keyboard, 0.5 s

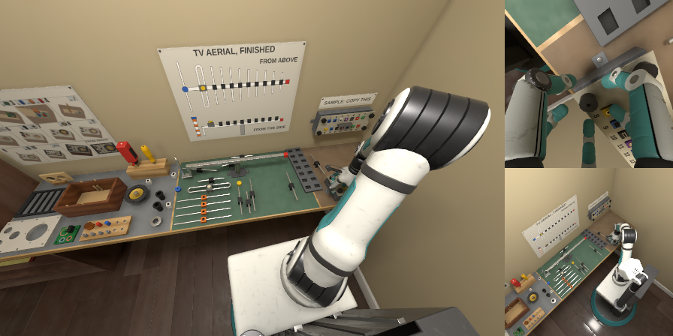R 419 688 442, 0 100 0, 97 0 23, 63, tips 0 -40 147, 38 -12 147, 22 32 147, -24 32 146, -38 -12 147. Base. Camera 758, 0 77 64, 100 0 0

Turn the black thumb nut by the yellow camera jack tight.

> a1 s2 q57 ring 0 -1 1
